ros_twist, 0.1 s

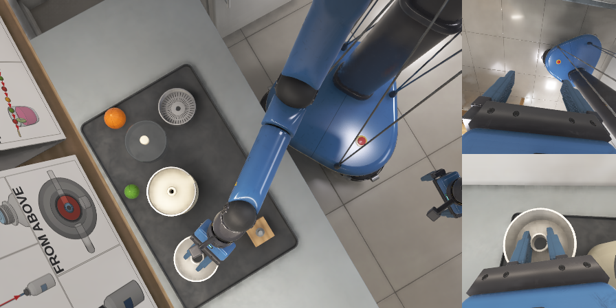R 742 -198 103, 69 -16 -71, -23 -97 -1, 32. L 275 273 56, 3 1 -100, -54 -84 -2, 94. Base. Camera 577 -200 1354, -9 -5 -99, -51 86 1

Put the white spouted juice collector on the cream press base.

right_twist: {linear: {x: -0.084, y: -0.105, z: 0.158}, angular: {x: -0.02, y: -0.03, z: -0.63}}
right_gripper: {position: 0.022}
left_twist: {linear: {x: 0.000, y: 0.000, z: 0.000}, angular: {x: 0.00, y: 0.00, z: 0.00}}
left_gripper: {position: 0.094}
cmd_vel: {linear: {x: 0.000, y: 0.000}, angular: {z: 0.00}}
